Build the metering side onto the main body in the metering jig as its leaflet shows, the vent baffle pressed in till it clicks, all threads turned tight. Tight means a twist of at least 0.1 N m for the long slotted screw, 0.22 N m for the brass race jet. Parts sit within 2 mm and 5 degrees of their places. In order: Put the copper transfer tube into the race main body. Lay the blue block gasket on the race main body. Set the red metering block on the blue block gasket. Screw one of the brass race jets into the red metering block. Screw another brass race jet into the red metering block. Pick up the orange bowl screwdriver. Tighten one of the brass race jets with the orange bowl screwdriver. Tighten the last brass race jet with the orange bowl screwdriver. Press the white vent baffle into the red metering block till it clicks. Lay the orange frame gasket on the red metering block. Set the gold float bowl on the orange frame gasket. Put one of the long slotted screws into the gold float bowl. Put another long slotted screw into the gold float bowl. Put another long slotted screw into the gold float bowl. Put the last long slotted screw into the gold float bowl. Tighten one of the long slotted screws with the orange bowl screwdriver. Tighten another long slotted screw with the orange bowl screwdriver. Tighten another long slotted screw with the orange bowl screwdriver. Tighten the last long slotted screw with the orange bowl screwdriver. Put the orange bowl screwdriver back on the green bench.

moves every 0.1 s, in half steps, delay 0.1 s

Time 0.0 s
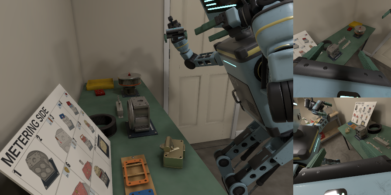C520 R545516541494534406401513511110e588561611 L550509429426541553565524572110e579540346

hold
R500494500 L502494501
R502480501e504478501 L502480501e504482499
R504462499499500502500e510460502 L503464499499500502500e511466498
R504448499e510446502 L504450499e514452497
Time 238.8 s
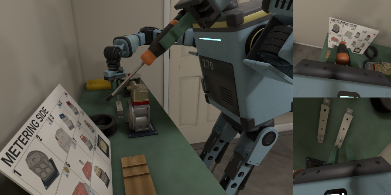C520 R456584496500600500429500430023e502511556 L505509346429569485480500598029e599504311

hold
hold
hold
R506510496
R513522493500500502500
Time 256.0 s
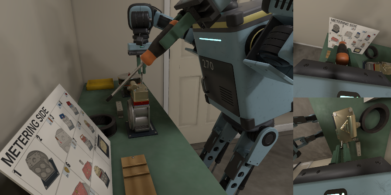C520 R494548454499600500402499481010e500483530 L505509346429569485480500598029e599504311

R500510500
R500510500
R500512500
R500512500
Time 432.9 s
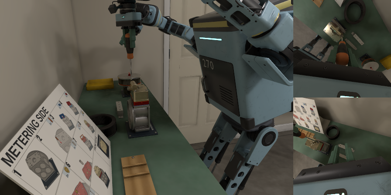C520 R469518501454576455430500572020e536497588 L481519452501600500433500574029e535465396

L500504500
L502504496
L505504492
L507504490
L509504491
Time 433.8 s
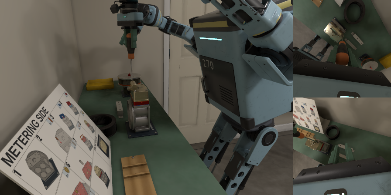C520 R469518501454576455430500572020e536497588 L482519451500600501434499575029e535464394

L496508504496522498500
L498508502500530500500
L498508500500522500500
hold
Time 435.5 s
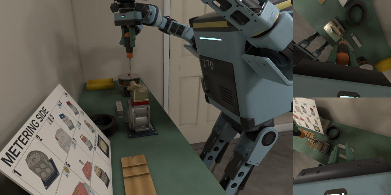C520 R469518501454576455430500572020e536497588 L481519452501600500424500565029e535465397

L502502498500502500500
L502504496500504500500
L500506498
L502506498
L504504496
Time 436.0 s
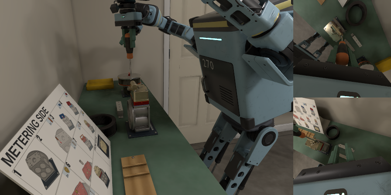C520 R469518501454576455430500572020e536497588 L481519452500600500425500566029e535465396

L506504494
L509504493
L511504491
L511504493
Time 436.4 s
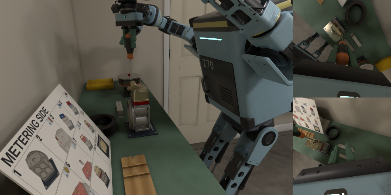C520 R469519501454576455430500572020e536497588 L482520451499600501425499566029e536463394

hold
L500506502496506496500
L494506506496514496500
L496506504496524498500
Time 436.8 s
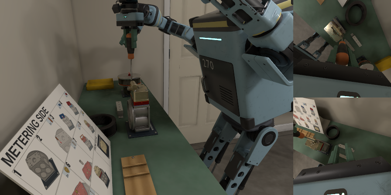C520 R469518501454576455430500572020e536497588 L482520451499600501427499568029e535464395

L498504502500530498500
L500504500500520500500
hold
L500504500500502500500
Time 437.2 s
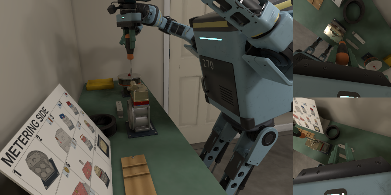C520 R469518501454576455430500572020e536497588 L482520451500600500438500579029e534465395

hold
hold
L500504500500550500500
L498504498500600500500e489518487
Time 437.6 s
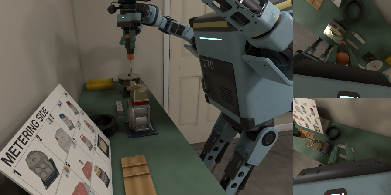C520 R469518501454576455430500572020e536497588 L482520451500600500442500582029e533466394

L498504498500618500500
L498504498500618500500
L498504498500620500500
L496504498500620500500
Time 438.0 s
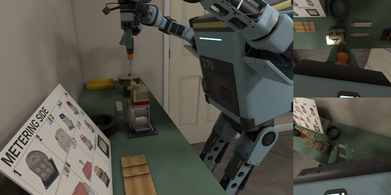C520 R469518501454576455430500572020e536497588 L481520451500600500526500597029e530471392

L498504500500620500500e488518497
L498504500500620500500
L498504500500620500500
L498504500500620500500
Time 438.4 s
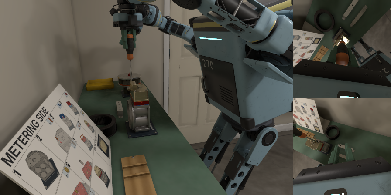C520 R469518501454576455430500572020e536497588 L481520451500600500591500540029e528475391

L498504500500620500500
L498504500500620500500
L500504500500620500500
L500504500500620500500e494514500
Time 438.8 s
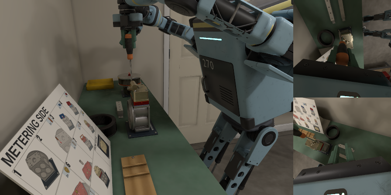C520 R469518501454576455430500572020e536497588 L481520452500600500589500454029e526480390

L500504500500620500500
L500502500500610500500
L498496500
L498488498500500500500
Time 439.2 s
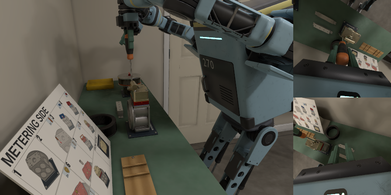C520 R469519501454576455430500572020e536497588 L481520452501600500527500404029e525483391

L498486498498442500500
L500494500498402500500
L500500502500384500500
L500500500500382500500e510478499
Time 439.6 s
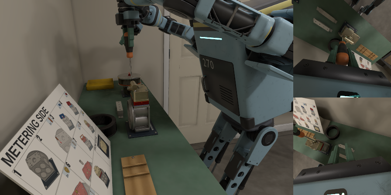C520 R469518501454576455430500572020e536496588 L481519452501600500570499429029e526480391

L500498498500382500500
L502498500500380500500
L502494502500380500500
L500502500500380500500
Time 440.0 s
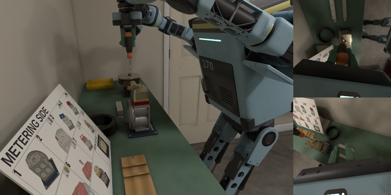C520 R469518501454576455430500572020e535497588 L481518452500600500599500511029e528475392

L500502500500382500500
L502500502500382500500e512478507
L502498502500380500500
L502498502500380500500
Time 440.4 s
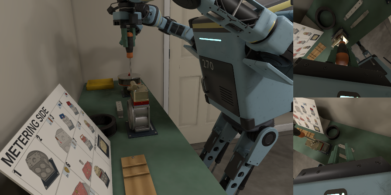C520 R469518501454576455430500572020e536497588 L481518452500600500554500584029e530471393

L500502502500382498500e513480513
L500498504500390498500
L500500502500430500500
L500504500
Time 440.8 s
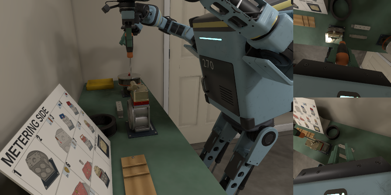C520 R469518501454577455430500572020e536497588 L481518452501600500474500597029e533467395

L500502500500496500500
hold
L500500500
hold
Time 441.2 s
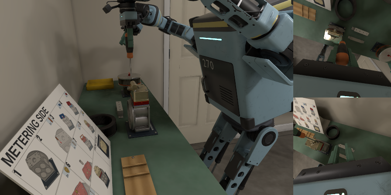C520 R469518501454576455430500572020e536497588 L481519452501600500470500595029e533467395

hold
L502502498500498500500
L504504498500496500500
L502506498
L502506498
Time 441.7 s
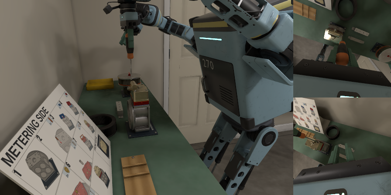C520 R469518501454576455430500572020e536497588 L482520452500600500468500595029e533467394

L502504494
L503504492
L503504488
L505504486
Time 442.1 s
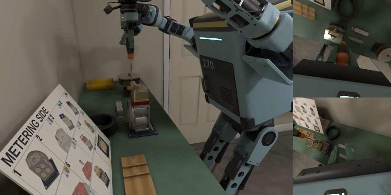C520 R469519501454576455430500572020e536497588 L482520451500600502468498595029e533467392

hold
hold
L500504502494506498500
L498506506494514498500
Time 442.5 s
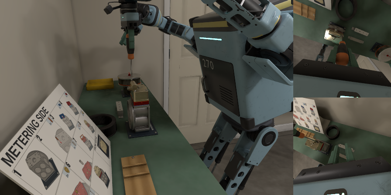C520 R469519501454576455430500572020e536497588 L482520450500600502470498595029e533467391

L498506506496524500500
L500504502498530500500
L500504500500520500500
hold
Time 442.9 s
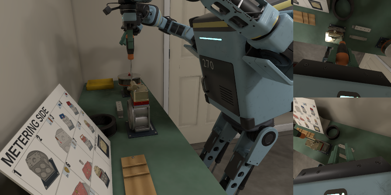C520 R469518501454576455430500572020e536497588 L482520451500600500486500599029e532468393

L500504500500502500500
hold
L500504500500508500500
L498504500500544500500
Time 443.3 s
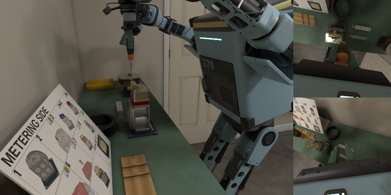C520 R469518501454576455430500572020e536497588 L482520451500600500489500599029e532468392

L498504500500584500500
L498504500500602500500
L498504500500606500500e493516491
L498504500502606500500
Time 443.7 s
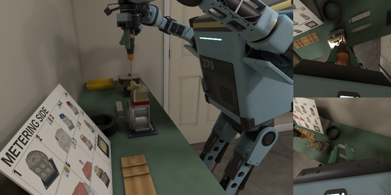C520 R469518501454576455430500572020e536497588 L482520451500600499555500584029e530472392

L498504500502606500500
L498504502500606500500
L498504502500606500500
L498504502502606500500
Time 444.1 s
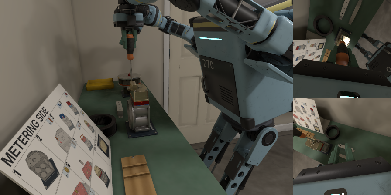C520 R469518501454576455430500572020e536497588 L481520451500600499598500520029e527476391

L498504500502608498500
L500504502502608498500e492516497
L500504502502606500500
L502504502500606500500
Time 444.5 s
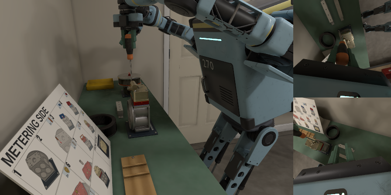C520 R469519501454577455430500572020e535498588 L481520451500600500583500444029e526480390

L500502502500598498500
L500496500
L500488498502498498500
L500486498500442500500
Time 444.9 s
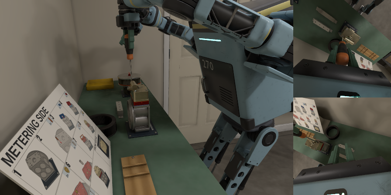C520 R469519501454577455430500572020e535497588 L481519452500600500555500417029e525481391

L500494500500400500500
L500500500500384500500e510480501
L500500500500382498500
L500498500500382500500
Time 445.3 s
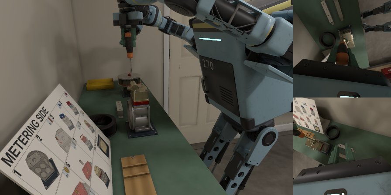C520 R469518501454576455430500572020e536497588 L481518452500600500598500483029e527477391

L500504500500380500500
L500498502500380500500e512474501
L500498500500382500500
L502498502500382500500
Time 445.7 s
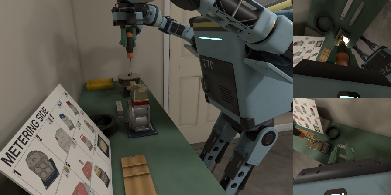C520 R469518501454576455430500572020e536496588 L481518452500600500575500566029e529473392

L502502502500382498500
L500500502500380500500
L500498502500380500500
L500498502500382500500e517476513
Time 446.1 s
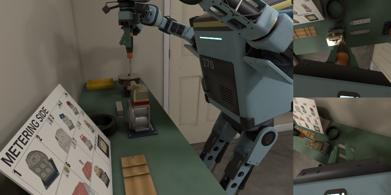C520 R469518501454576455430500572020e536496588 L481519452500600500495500600029e531469394

L500500502500390498500
L500502502500430498500
L500500502
hold
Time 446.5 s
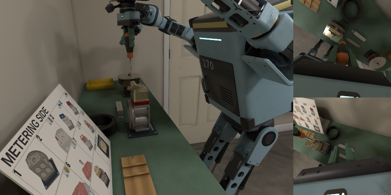C520 R469518501454576455430500572020e536497588 L481519452501600500445500584029e533466396

L500502498500500500500
hold
L500500500
hold
L500502498500498500500
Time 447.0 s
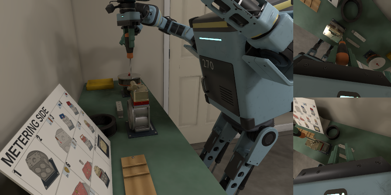C520 R469518501454576455430500572020e536497588 L481519452501600500445500584029e533466396

L500504496500496500500
L500506496
L502506498
L504504496
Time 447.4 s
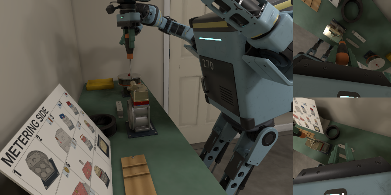C520 R469518501454576455430500572020e536497588 L481520452500600501443500582029e533466395

L504504494
L507504490
L509504489
L507504490
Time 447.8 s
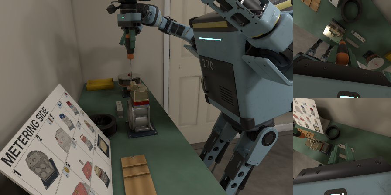C520 R469519501454577455430500572020e536497588 L482520450499600502443498582029e534465392

hold
L498506502494506498500
L496506506494512498500
L498504506496522498500
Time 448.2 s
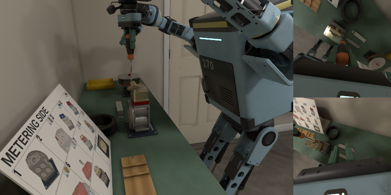C520 R469519501454577455430500572020e536497588 L482520451500600500447500585029e534466393

L500504502500530500500
L500504500500522500500
hold
hold
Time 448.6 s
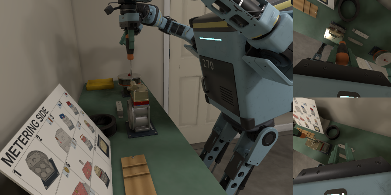C520 R469518501454576455430500572020e536497588 L482520451500600500460500591029e533467394

L500504500500546500500
L498504498500594500500
L498504498502610500500e487518489
L498504498500612500500
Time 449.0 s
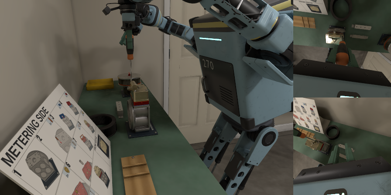C520 R469518501454576455430500572020e536497588 L481520451500600500512500599029e531470392

L498504500500612500500
L498504500500612500500
L498504500500612500500
L498504500500612500500
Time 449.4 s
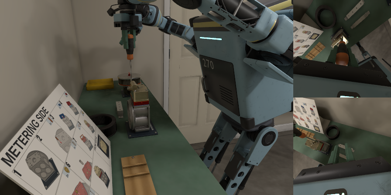C520 R469518501454576455430500572020e536497588 L481520451500600500582500557029e528475391

L498504500500610500500
L498504500500610500500e492516497
L498504500500612500500
L500504500500612500500
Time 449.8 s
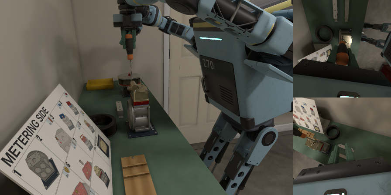C520 R469519501454577455430500572020e536497588 L481520452500600500597500477029e526478390

L500504500500612500500
L500504500500610500500
L500504500500610500500
L500502500500602500500
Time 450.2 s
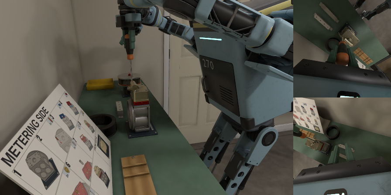C520 R469518501454576455430500572020e536497588 L481520452500600500549500413029e525482390

L498496498500556500500
L496488498500500500500
L498488498498442500500e510480505
L500494500498400500500e510478505
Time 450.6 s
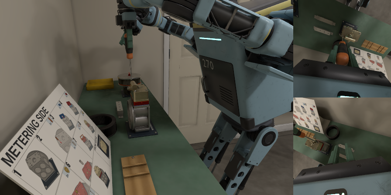C520 R469518501454576455430500572020e536497588 L481519451501600500544500410029e525482391

L500498502500384500500
L500502500500382500500
L500496500500382500500
L502498500502382500500e510476501
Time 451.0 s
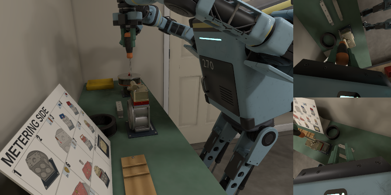C520 R469518501454576455430500572020e536497588 L481519451500600500597499477029e526478391

L502500500500382500500
L500500500500382500500
L500500502500380498500
L500498502500380500500
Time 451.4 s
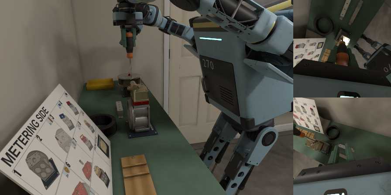C520 R469518501454576455430500572020e536497588 L481519452501600500579499562029e529474392

L502498502500382500500
L504500502500382500500e513476509
L502500502500380498500
L500500504500388500500
